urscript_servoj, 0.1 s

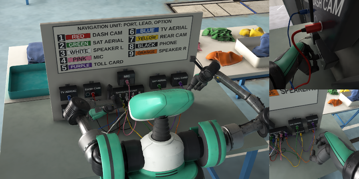R joints 138 86 -99 123 -89 82 -93, 462 -279 294, 11 53 -84, 79 -56 -25, 12, tips 17 28 106, 18 66 108, 6 43 75, -10 40 66, -21 39 59. L joints 110 18 -122 78 -118 85 -13, 660 175 56, 53 1 -85, 1 -100 -1, 8, tips 17 -28 107, 19 -59 108, 6 -44 74, -10 -40 66, -21 -39 60. Torso joints 203. Base. Camera -833 368 1272, 79 -23 -57, -25 -97 3
servoj([2.4085, 1.4952, -1.7320, 2.1493, -1.5503, 1.4271, -1.6150]) # right
rq_move(224) # right
set_thumb([0.017, 0.028, 0.106]) # right
set_index([0.018, 0.066, 0.108]) # right
set_middle([0.006, 0.043, 0.075]) # right
set_ring([-0.010, 0.040, 0.066]) # right
set_little([-0.021, 0.039, 0.059]) # right
servoj([1.9155, 0.3210, -2.1358, 1.3610, -2.0580, 1.4879, -0.2262]) # left
rq_move(234) # left
set_thumb([0.017, -0.028, 0.107]) # left
set_index([0.019, -0.059, 0.108]) # left
set_middle([0.006, -0.044, 0.074]) # left
set_ring([-0.010, -0.040, 0.066]) # left
set_little([-0.021, -0.039, 0.060]) # left
set_torso([0.203])
set_base([0.000, 0.000, 0.0000])

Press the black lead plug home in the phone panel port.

rq_move(223) # right
set_thumb([0.017, 0.027, 0.106]) # right
servoj([1.9136, 0.3173, -2.1349, 1.3552, -2.0570, 1.4870, -0.2286]) # left
rq_move(255) # left
set_thumb([0.018, -0.041, 0.102]) # left
set_index([0.021, -0.048, 0.102]) # left
set_middle([0.006, -0.044, 0.072]) # left
set_ring([-0.010, -0.040, 0.064]) # left
set_little([-0.021, -0.039, 0.058]) # left
set_base([0.000, 0.000, -0.0002])
